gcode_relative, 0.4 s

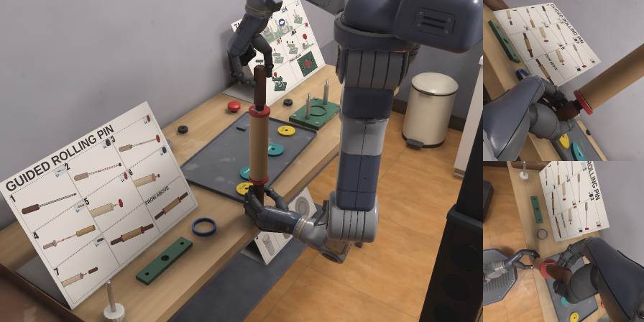R 389 101 380, -28 -29 -91, 62 67 -41, 24, tips 15 28 124, 24 67 125, 6 68 125, -10 41 57, -22 41 51. L 387 100 65, 88 -45 14, -44 -89 -11, 20, tips 16 -29 125, 21 -64 126, 4 -63 125, -12 -61 121, -28 -59 108. Base. Camera -273 969 904, 52 -64 -57, -77 -64 0

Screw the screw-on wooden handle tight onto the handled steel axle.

T1 G91 G1 X0.8 Y-1.8 Z-0.3 A-0.1 B-0.3 C-44.3 S9.4
T1 M100 (thumb) 0.6 1.4 -0.1
T1 M100 (ring) -0.1 2.6 -1.6
T2 G91 G1 X0.0 Y0.0 Z0.0 A0.0 B0.0 C0.0 S5.2
